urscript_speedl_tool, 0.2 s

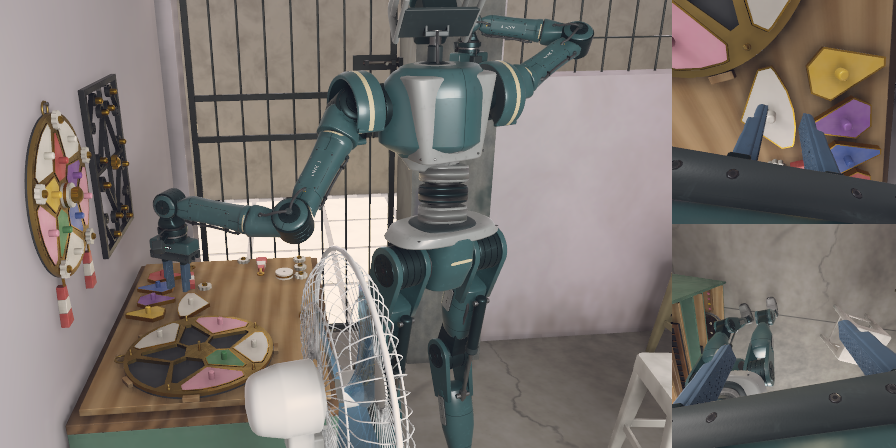R 396 297 1963, 0 100 0, 89 0 45, 110. L -392 666 1398, 0 100 -1, -93 0 38, 34. Base. Camera 753, 0 34 94, 100 1 0

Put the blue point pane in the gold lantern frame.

speedl(in_tool([0.000, 0.000, 0.000, 0.00, 0.00, 0.00]), a=5) # right
rq_move(0) # right
speedl(in_tool([-0.163, 0.214, 0.010, 0.03, 0.01, -0.47]), a=5) # left
rq_move(175) # left
set_base([0.000, 0.000, 0.00])
